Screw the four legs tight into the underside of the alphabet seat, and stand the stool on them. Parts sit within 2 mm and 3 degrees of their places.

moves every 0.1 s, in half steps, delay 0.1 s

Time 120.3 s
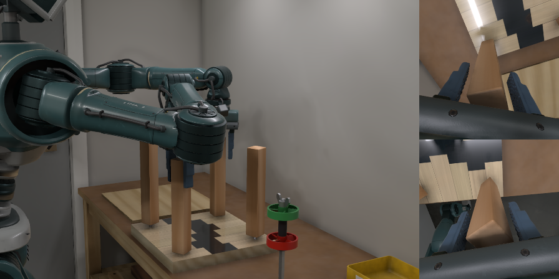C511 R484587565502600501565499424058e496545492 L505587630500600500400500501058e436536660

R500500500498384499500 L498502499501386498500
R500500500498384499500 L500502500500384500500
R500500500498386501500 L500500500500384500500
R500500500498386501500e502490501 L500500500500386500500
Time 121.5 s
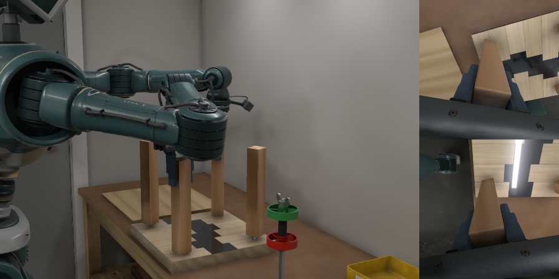C511 R484587565502600500583498556034e497544492 L505587630501600500487500401034e436539661

R498502499502616499500 L500500500500614500500
R498502499502614499494 L500500500500616500494
R499502498502614499500 L500500500502616501500
R499502498503616497500 L500500500502614501500
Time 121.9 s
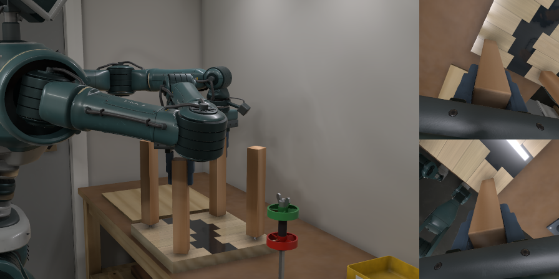C511 R484587565501600500599499486034e496545492 L505587630500600500424500435034e436538661

R498502499501616496500 L500500500500614500500
R498502499501616498500e501502498 L498500499500616500500
R496502499501614498500 L498500499502616501500
R496502499501614498500 L498500499502614501500
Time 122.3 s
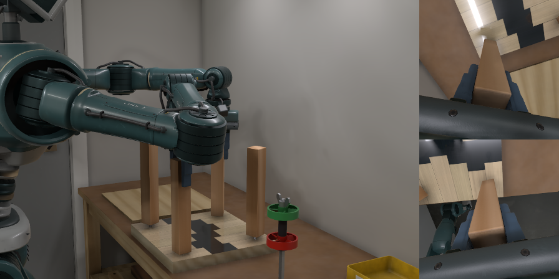C511 R484587565501600501547500412034e496546492 L505587630500600500403500523034e436537661

R496502499501616498500 L500500500502614501500
R496502499501616498500 L500500500500616500500
R496502501501606498500 L498500499502608501500
R496502501501568498500 L498500499502568501500
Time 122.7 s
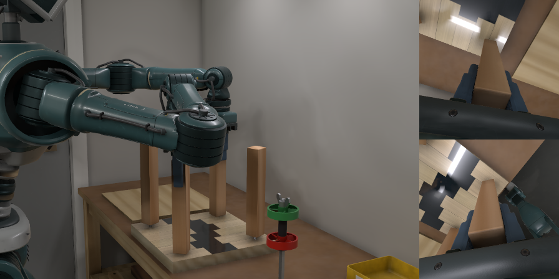C511 R484587565501600501466501406034e496547492 L505587630500600500452500587034e436536661

L498500499500526500500
hold
R496500501501500498500
hold
